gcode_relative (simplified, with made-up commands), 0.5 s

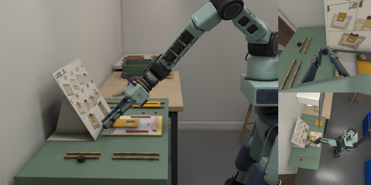R 654 233 80, 71 27 -65, 36 -93 1, 24. Base. Camera 424 1607 514, 8 -97 -23, -100 -7 -2

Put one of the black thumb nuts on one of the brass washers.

G91 G1 X6.0 Y-104.7 Z10.2 A0.1 B-0.1 C-9.0 S0.0
